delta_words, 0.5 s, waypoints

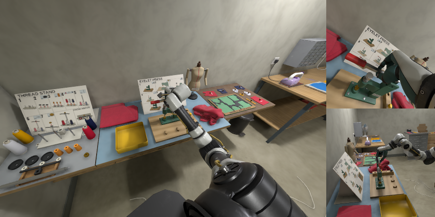R 30 435 608, -13 94 31, -25 -34 91, 0, tips 15 37 124, 16 57 124, 7 45 63, -10 43 56, -22 41 51. Base. Head -35 39. Camera 676, 1 65 76, 100 -1 0

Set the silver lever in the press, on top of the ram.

R down 8 near 2 tipnear 2 cw 2t501512496i501490496r500500500l500500500 B500500500
